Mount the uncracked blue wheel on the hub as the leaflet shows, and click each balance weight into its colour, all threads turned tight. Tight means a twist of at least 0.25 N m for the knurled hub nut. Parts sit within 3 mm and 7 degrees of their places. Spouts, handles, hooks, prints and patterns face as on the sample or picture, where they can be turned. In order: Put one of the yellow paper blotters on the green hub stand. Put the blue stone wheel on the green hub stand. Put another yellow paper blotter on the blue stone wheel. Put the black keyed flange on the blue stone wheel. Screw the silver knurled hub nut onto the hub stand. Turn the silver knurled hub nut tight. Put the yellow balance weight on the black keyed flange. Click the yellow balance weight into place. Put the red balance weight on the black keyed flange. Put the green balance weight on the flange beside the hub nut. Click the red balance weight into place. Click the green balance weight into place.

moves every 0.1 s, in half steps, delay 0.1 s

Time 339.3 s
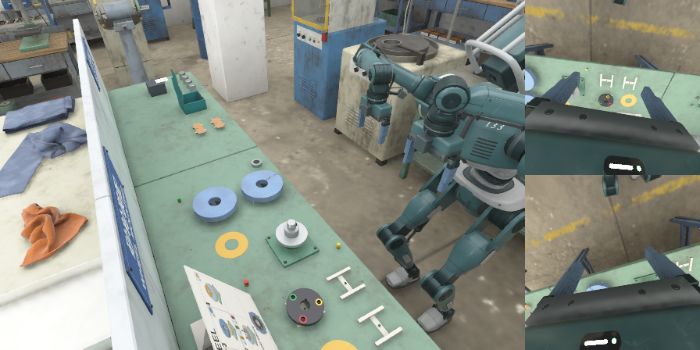C539 R586659488501600501535500406110e594616561 L593635400501600500535500407110e663594378

hold
B502499500
B508495501
B517490503
B525485505
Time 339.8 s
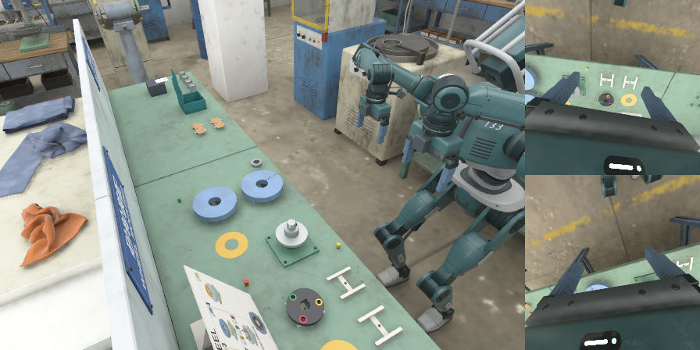C539 R585659489501600501535500407110e593616562 L591635400500600501536500407110e662594378

B533481506
B540477507
B547474508
B552471508
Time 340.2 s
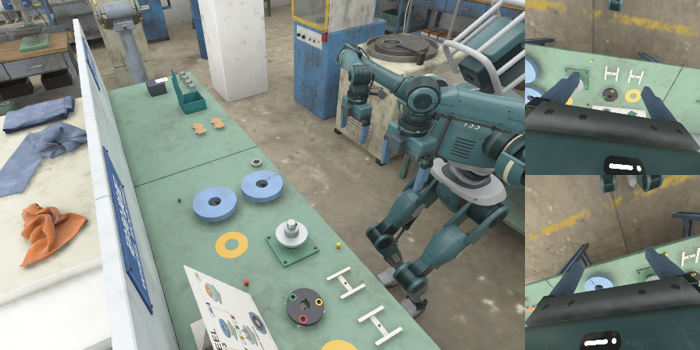C539 R565659489501600501537500407110e570616563 L573635401500600501538500407110e644594381

B557468509
B560466510
B562465511
B562464511
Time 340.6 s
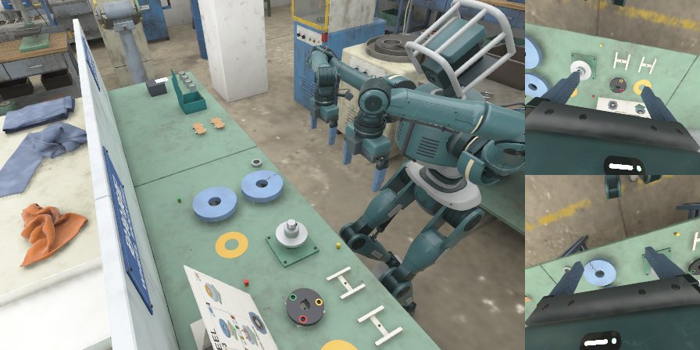C539 R540659490501600501540500408110e548616563 L551635402500600501540500408110e625594383

B562464511
B561465510
B559467510
B555469509
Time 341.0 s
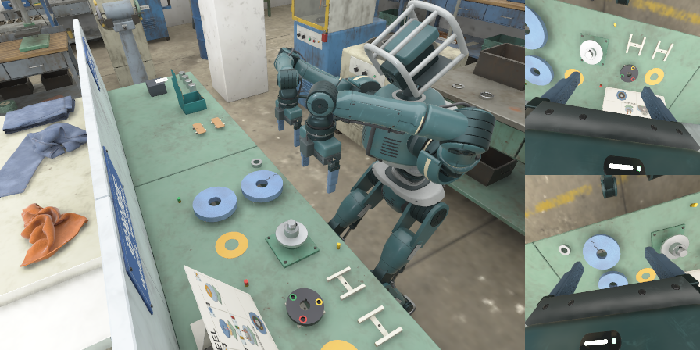C539 R507659490501600501543500410110e509616563 L520635403501600501543500410110e592594386

B550472509
B544475507
B538479506
B531483505
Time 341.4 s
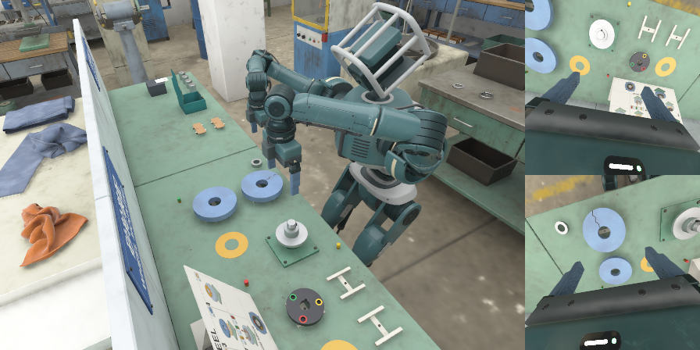C539 R485659489501600501545500411110e485616563 L500635402501600501545500411110e573594387

B523487504
B514492503
hold
hold
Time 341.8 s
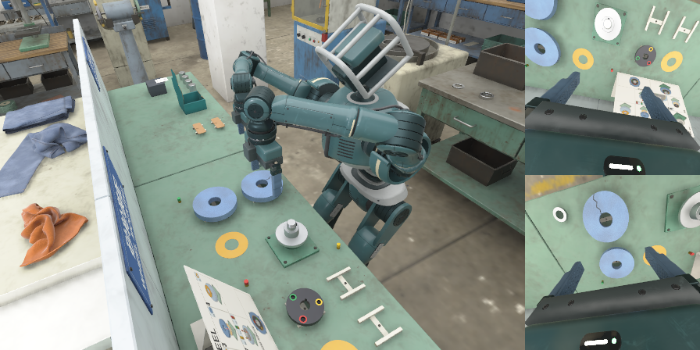C539 R477659489501600501546500411110e477616562 L493635402501600501546500411110e566594387

hold
hold
hold
hold
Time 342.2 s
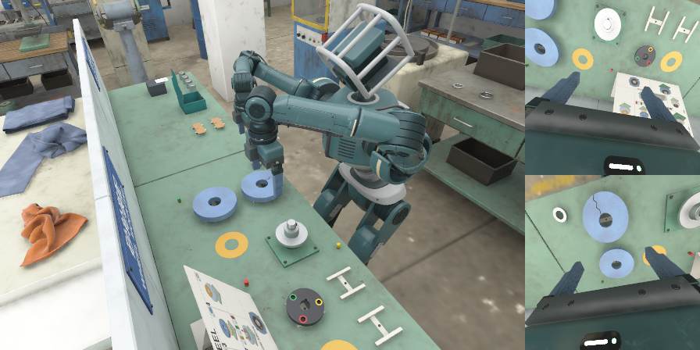C539 R478659489501600501546500411110e477616562 L494635402500600501546500411110e566594387

hold
R492508502500500500460 L504508493500498500460
R482518503500500500460 L512518484500496500460
R465534504500498500460 L523536465500490500460
R447548506500496500460 L533550450500486500460
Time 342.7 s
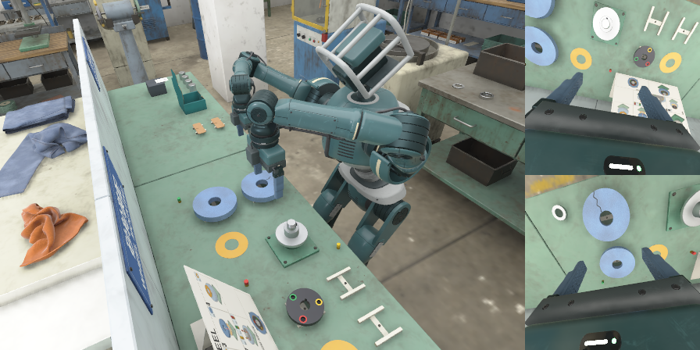C539 R475661489501600501546500411095e477617562 L496638399500600501548500412096e567595386

R431562510500498500460 L540564438500482500460
R423570512500498500460 L546572432500480500462
R420574512502496501460 L548576429500480500500
R421574511501496503460e491530499 L549576427500480500500e552554449
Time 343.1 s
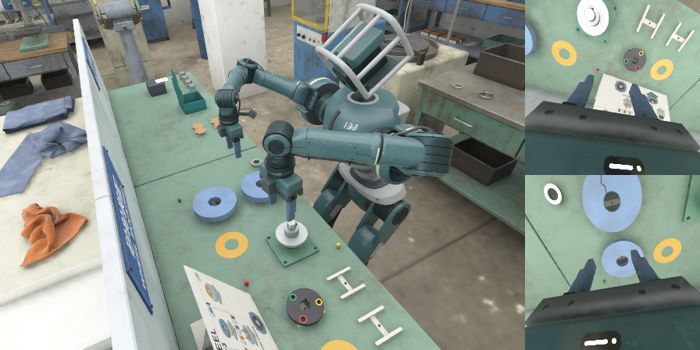C539 R459676491501600501548500412054e474627564 L506653385500600501560500420055e579603374

R421576511499496502460e491528495 L549576427500478500500e550566448
R420574512499496502460 L548574429500478500500e550564456
R420574512499496502464 L548574429498480499500e548564464
R421574511502496501500 L548576429498480499500e549564469
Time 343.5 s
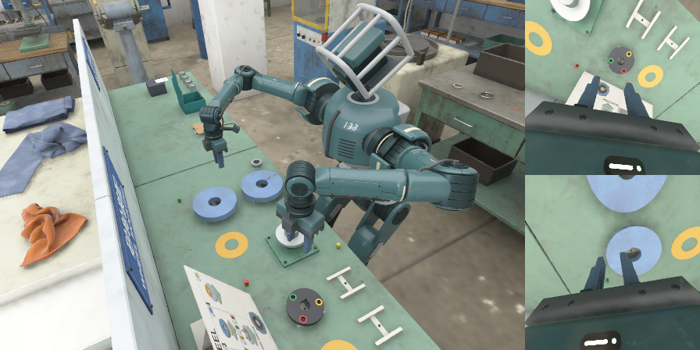C539 R442692494501600500551500414018e471633562 L516669370500600500572500430044e590616364

R424578510502496501500 L548576429500480500500e549560476
R429580509 L548574429500480500500e549560481
R445578509499498502500 L550576430500480500500e546558486
R462570505 L548576429500478500500e543550491
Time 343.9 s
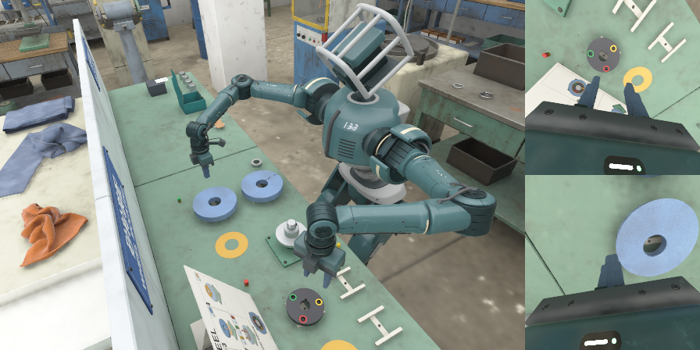C539 R429706496501600501552500415000e469638557 L524683357500600501580500440044e598626361

R480554502499498502500 L548576429500478500500e541550494
R491536499 L548574429498480499500
R498516499 L550574430498480499500
R501504498 L548574429499480502500
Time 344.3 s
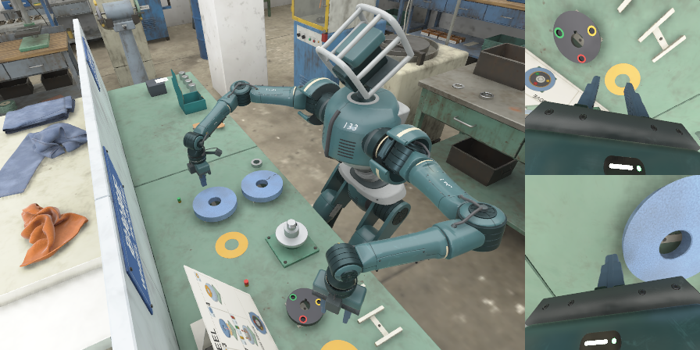C539 R425716496500600500553500415000e468644554 L535699342500600500588500453044e606636359

L547578430499480502500
L544580435500482500500
L535580446500484500500
L526576462498488499500
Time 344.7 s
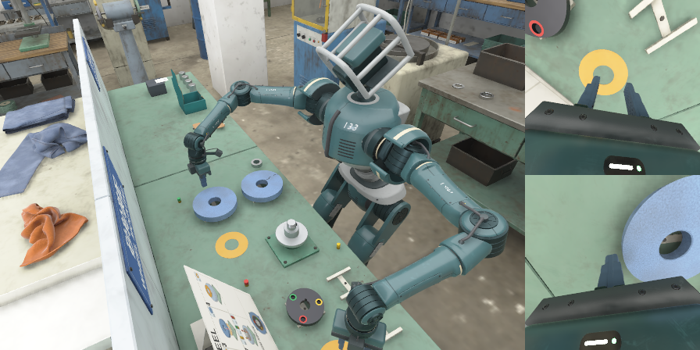C539 R425716496500600500553500415000e468644554 L545717327500600501594500467044e609643359

L514558481
L504536493
L498516499
L500506500
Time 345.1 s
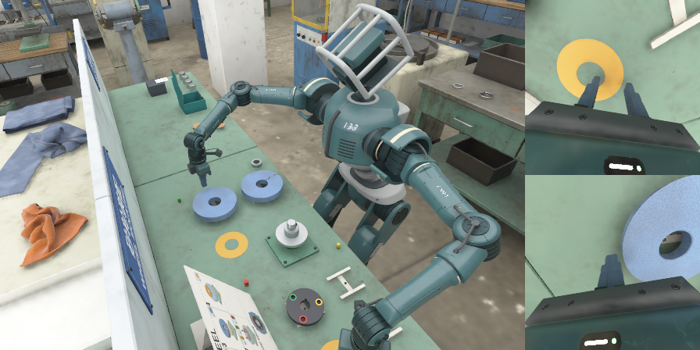C539 R425716496500600500553500415000e468644554 L547726324501600500595499469044e607644359

L500500500
hold
L500500500
L502506501502500501500
L502514501
L502520501
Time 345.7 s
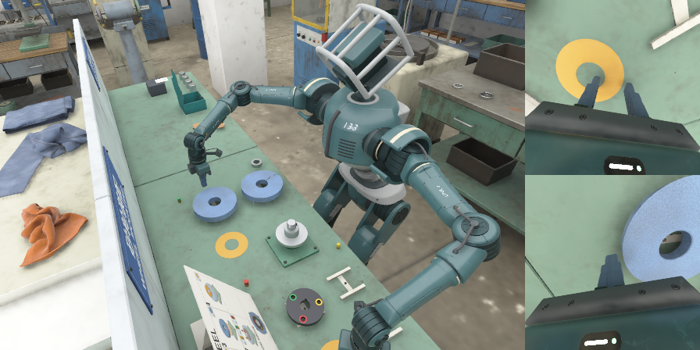C539 R425716496500600500553500415000e468644554 L547727324500600500595500469044e607645359

L502524501
L500522500
L500526500503500499488
hold
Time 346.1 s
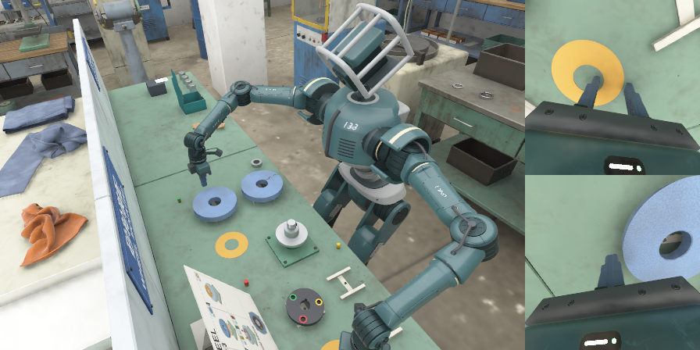C539 R425716496500600500553500415000e468644554 L547729324500600500595500469045e606645358

hold
hold
L506526501502500501497
hold
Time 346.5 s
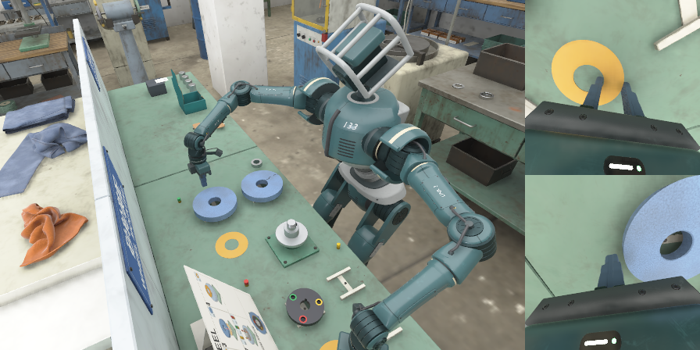C539 R425716496500600500553500415000e468644554 L546729324500600500595500469034e605645358

hold
L507512500
L507498500
L504488500
L500474504499500502500
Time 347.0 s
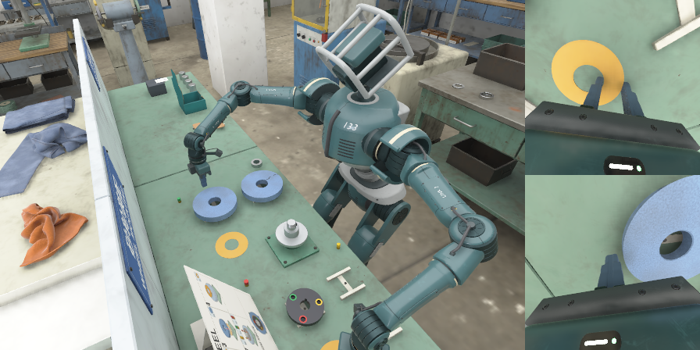C539 R425716496500600500553500415000e468644554 L547729324501600501595500469034e606645358

L494456517
L491444534
L484444561500504500500
L478452583
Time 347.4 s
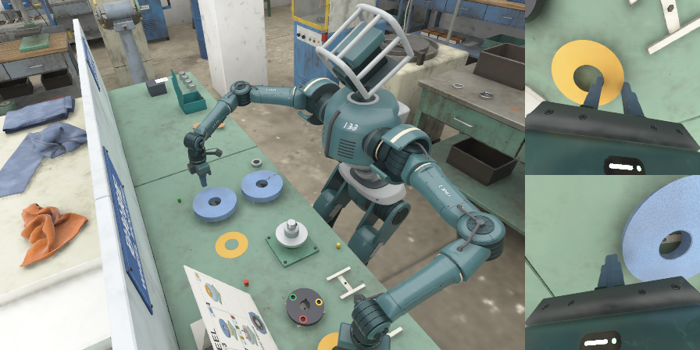C539 R425716496500600500553500415000e468644554 L546720329500600500595500469034e612644359

L474460594500506500500
L471464597500506500500
L470466599
L470468599501504498500
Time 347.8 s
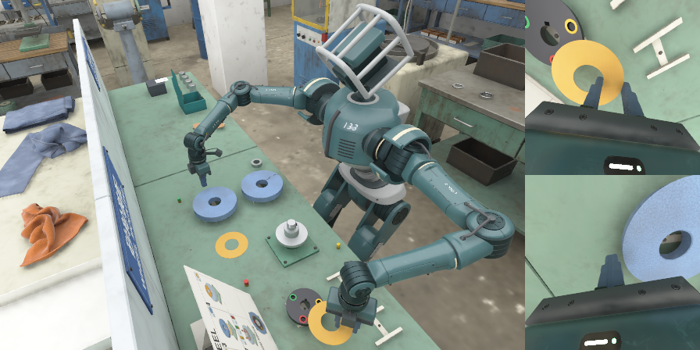C539 R425716496500600500553500415000e468644554 L541712346500600500594500465034e613643360

L472468600503506499500e479482496
L473468598502506501500e472476497
L473466598500506500500
L472468600500506500500
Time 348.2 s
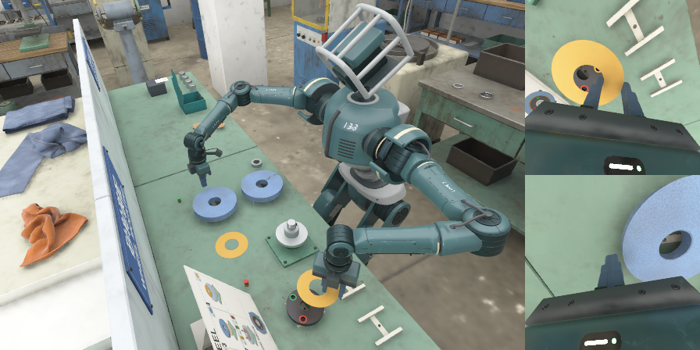C539 R425716496500600500553500415000e468644554 L535705367500600500593500462034e609640359

L470468599502506501500
L470468599502506501500
L472466600e431462505
L472466600501504498500e424458510
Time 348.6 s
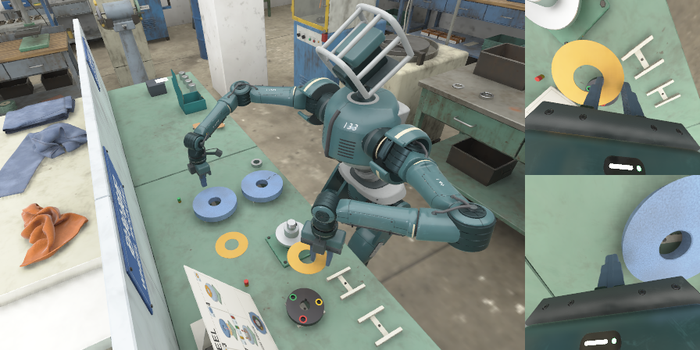C539 R425716496500600500553500415000e468644554 L529698387499600500591500458034e598635359

L472470600501506498500e422460513
L473478598502506501500e419464521
L476494586502504501500
L479512569502504501500
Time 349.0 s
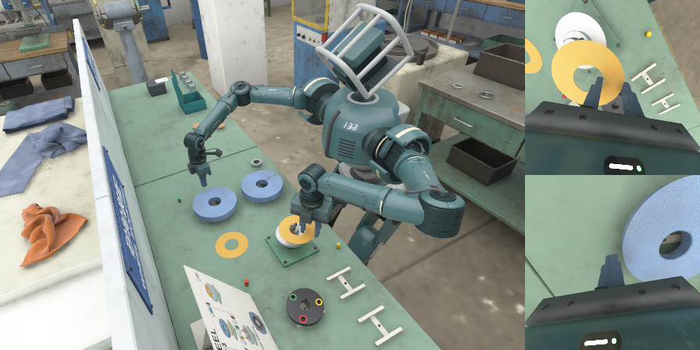C539 R425716496500600500553500415000e468644554 L523692410500600500589500455034e578625363

L487524541
L495526516
L500516500
L501506498
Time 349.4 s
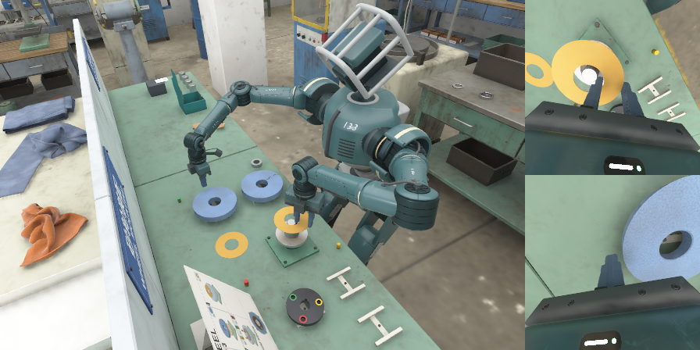C539 R425716496500600500553500415000e468644554 L521696418500600500589500454034e572626365

hold
hold
L501510498
L503522499
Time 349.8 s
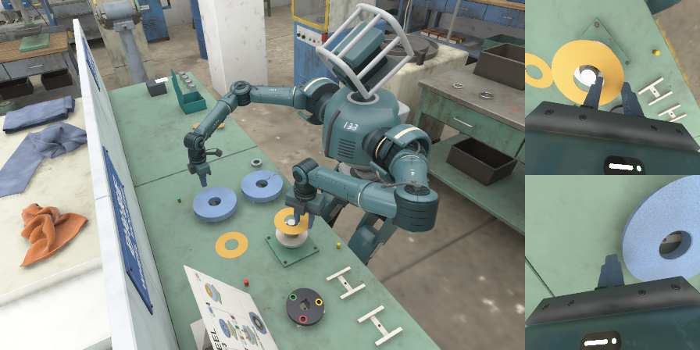C539 R425716496500600500553500415000e468644554 L521696417500600500589501454034e572626365

L502534501
L497538501
L495532501
L493520503
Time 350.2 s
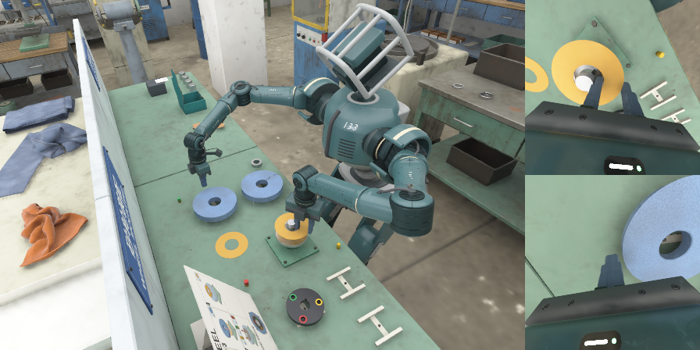C539 R425716496500600500553500415000e468644554 L521704418500600500589500454034e570629364

hold
hold
L497502501
hold
L497502501500500500504
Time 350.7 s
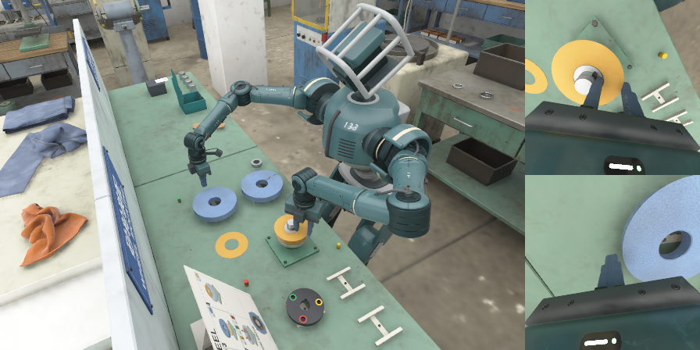C539 R425716496500600500553500415000e468644554 L521705418500600500589500454033e569630364

hold
L496502502
L500492500
L504480498
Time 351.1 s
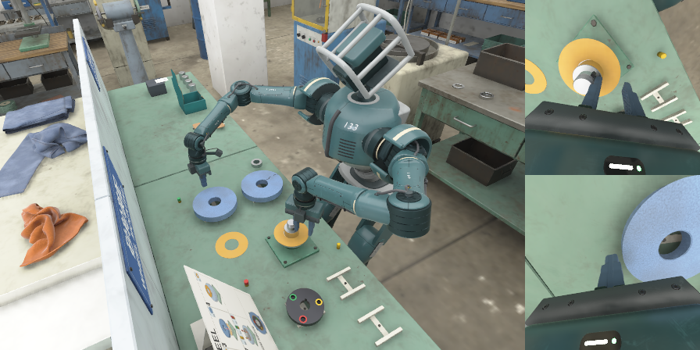C539 R425716496500600500553500415000e468644554 L521705418500600500589500454037e569630364

L501454498500502500500e512474503
L492438505500504500463
L457450521500510500500
L422478537500518500500
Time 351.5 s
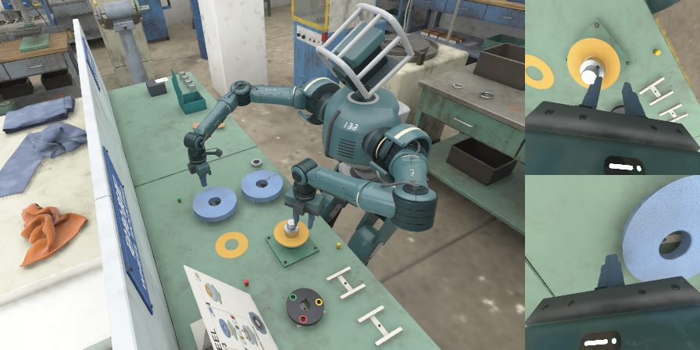C539 R425716496500600500553500415000e468644554 L520695418500600500588500452032e571626365

L401504548500522500500
L397516550500522500500
L398522548500522500500e407512561
L397524547500522500500e414516565
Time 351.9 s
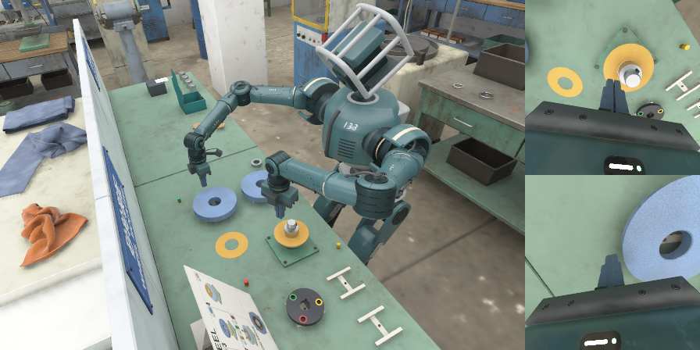C539 R425716496500600500553500415000e468644554 L497696429501600500578499438000e549626377

L397526547499522502500e419526568
L398526548501522503500e426528572
L399528547501522503500
L399528547499522502500
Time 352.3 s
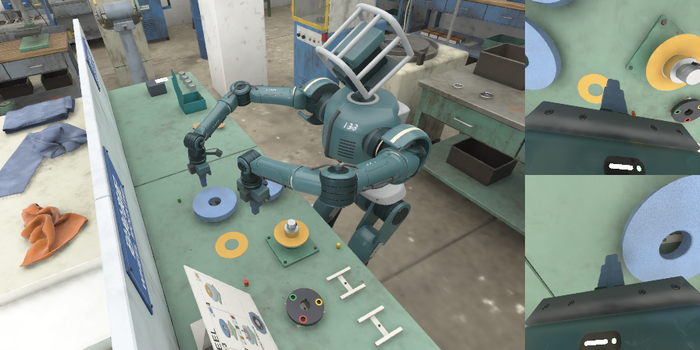C539 R425716496500600500553500415000e468644554 L476702439501600500567500426000e533631393

L399532547499522502500
L403536544499520502500
L417546536502518501500
L434552528501514503500
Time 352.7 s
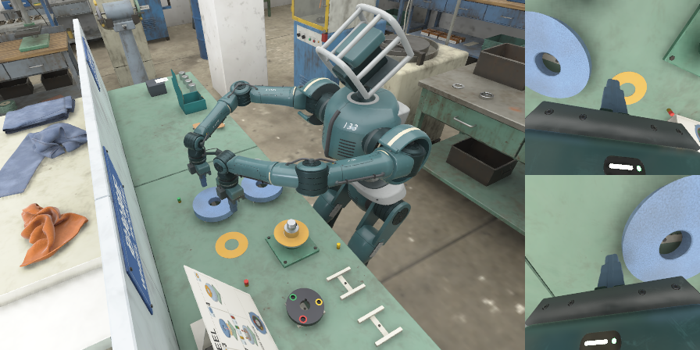C539 R425716496500600500553500415000e468644554 L457709448501600500556500417000e522642413

L461548514499508502500
L485536505
L497520498
R500500500
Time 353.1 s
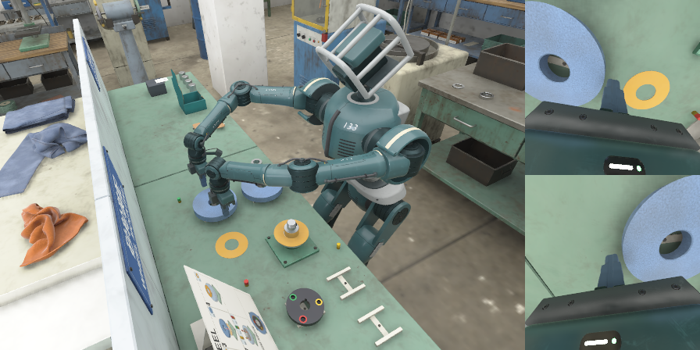C539 R425716496500600500553500415000e468644554 L452717450501600500553500415000e519648421

hold
hold
R499506497 L501508498
R499516495 L499518497
R499530495 L499534497
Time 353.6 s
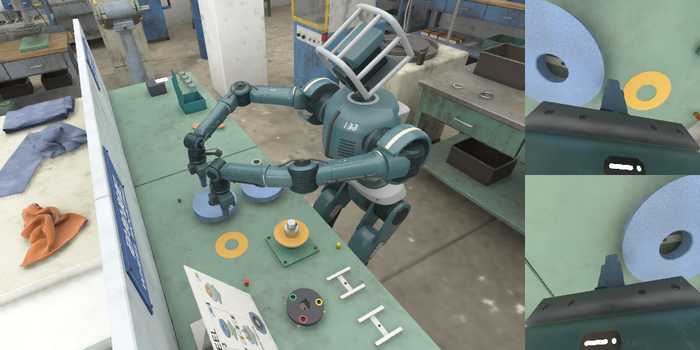C539 R425717496500600500553500415000e468644554 L452718450500600500553500415000e519648421

R500538496 L499542502
R505530491 L495534509
R508514486 L492518514
R509504485 L491504515
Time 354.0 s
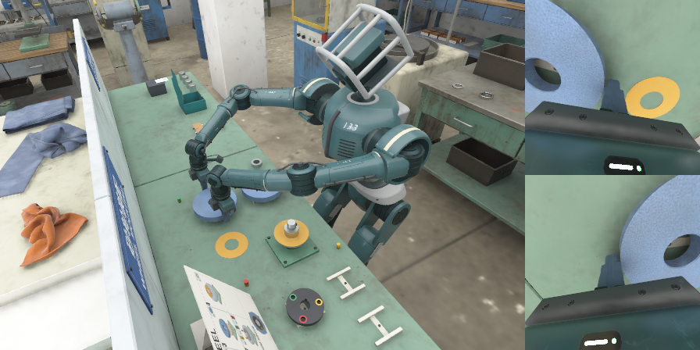C539 R425723494500600500553500415000e467647552 L451725451500600500553500415000e519653423

R508500486 L492502514
R508500486 L493500515
hold
hold
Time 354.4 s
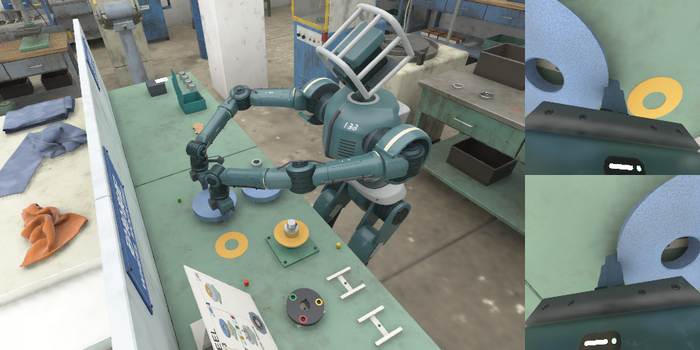C539 R426723494499600501553502415000e467647551 L450725451501600499554498416000e519654427

R509492485 L495492516
R509482485 L498482515
R512464479 L503466511
R520446475 L512450507
R540438461 L530442493
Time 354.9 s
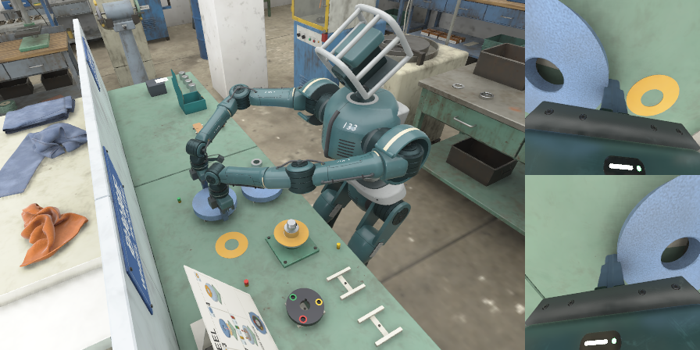C539 R427719493499600502553502415000e467645552 L451720450501600498554498416000e519651423

R560438447 L551440482
R576444436 L566444468
R586448431e500468481 L576450464
R590452428494500499500e498472476 L578454463
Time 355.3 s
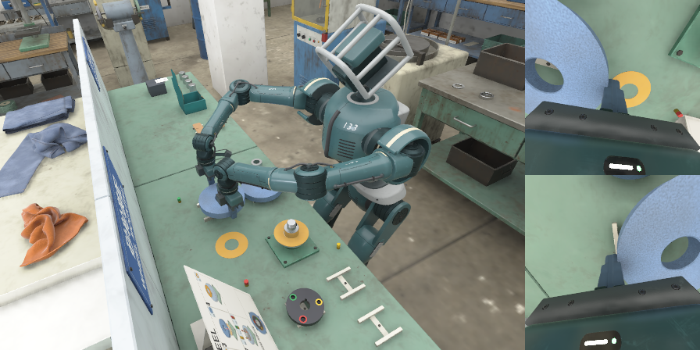C539 R437710486499600502553502415000e468641552 L462712443501600498554498416000e523643408

R590454428e498474468 L578454463
R592456429e498476464 L578456463
R593456428e499474455 L578456461
R593456428e500472451 L578456461e570462435
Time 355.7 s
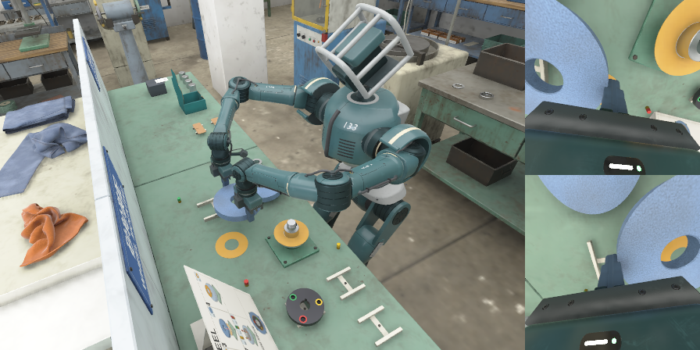C539 R456702473499600502553502415000e467635545 L481704430501600498554498416000e538633386

R593456428 L579456462
R595456429 L578458463
R595458429 L577458462
R595460429 L578460461
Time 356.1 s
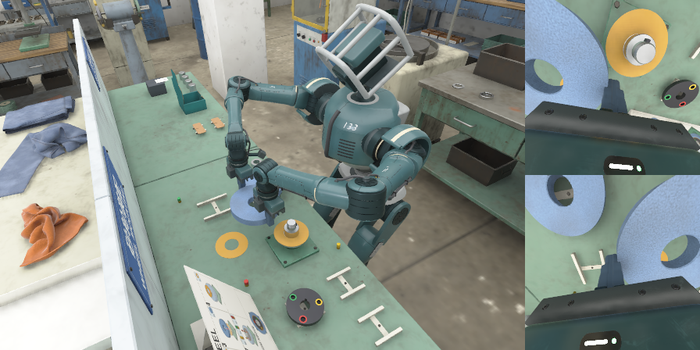C539 R471696463499600503553503415000e468631537 L496698420501600498554498416000e550628376

R596462427492500498500 L578462461
R597466428e518474427 L578466461e592492460
R597472428e522476425 L578472461e595496466
R587488433e523488427 L569492467e585508472
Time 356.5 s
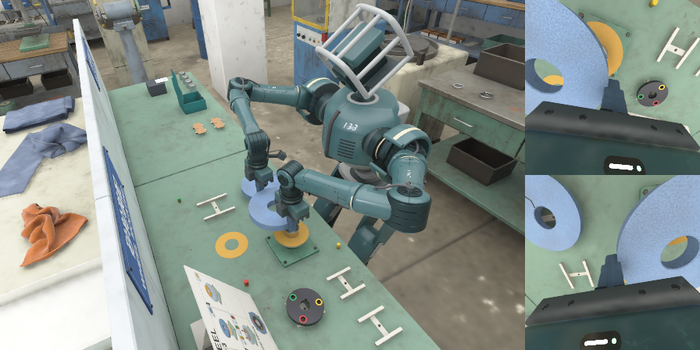C539 R488691452499600503553503415000e470627524 L513692409501600499554498416000e569627365

R575508442493500496500e518502436 L555512475e568518480
R549524457 L531526491
R528532473 L510534506
R514526481 L497530517
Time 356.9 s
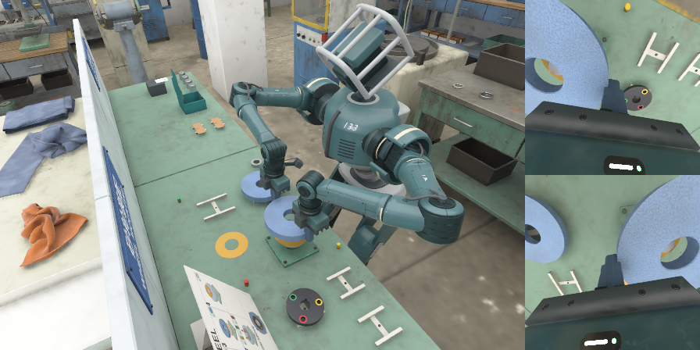C539 R498695444499600503553503415000e473627512 L524697402501600499554498416000e584630360

R510516483 L492520516
R511504481 L494506517
hold
R510490483
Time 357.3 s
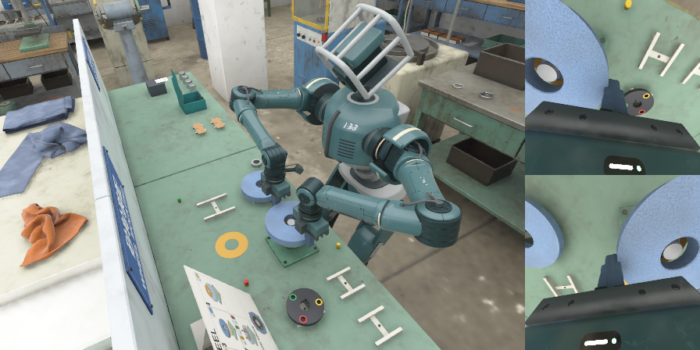C539 R499700444499600503553503415000e473630511 L524701402502600499554498416000e583633360

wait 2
R510490483492500498500 L491492518502504504500
R509490485
R508490484489500498500 L490490520500504504500
R508492484
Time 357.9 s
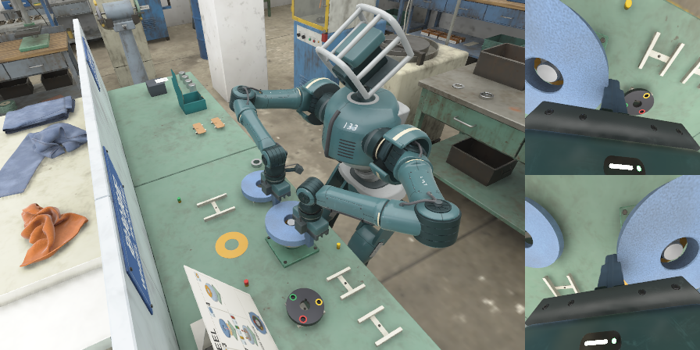C539 R499700445499600503553503415000e472630511 L524701402502600498554498416000e583633360

R509498485 L493498519
R510504483 L494506517
R510510483 L494512517
R510512483 L492516516
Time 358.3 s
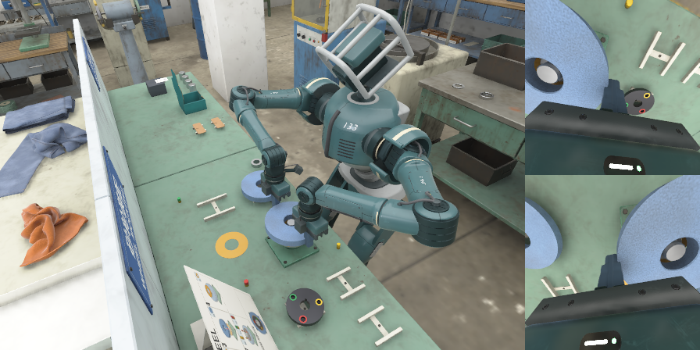C539 R498702445499600501553501415000e472631512 L524702402501600497554497416000e582633360

R510514483 L491518518
R510514483 L494518517
R510514483 L494518517
R510514483 L494516517
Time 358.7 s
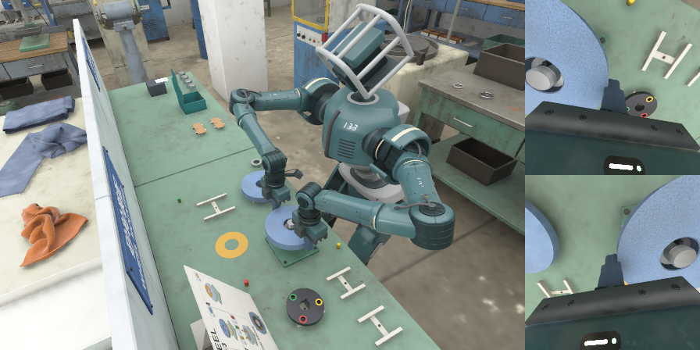C539 R498706445499600501553502415000e472633511 L524707402501600497554497416000e581635360

R511512481 L492514516
R510506483 L492510516
R510500483
hold
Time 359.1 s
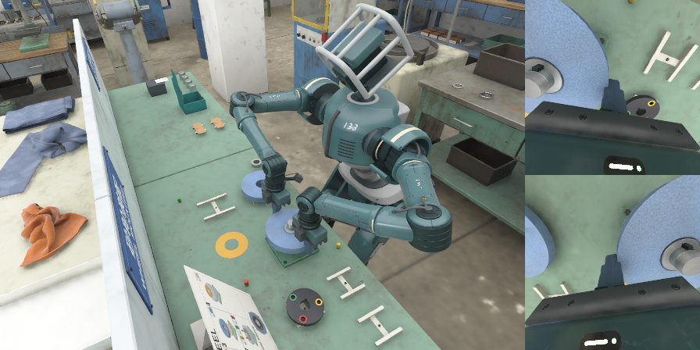C539 R498710445499600501553501415000e472636511 L524711402501600497554497416000e581636360

hold
R502500497 L502502504
R493498508 L510500492e520498498
R491488511 L512492488
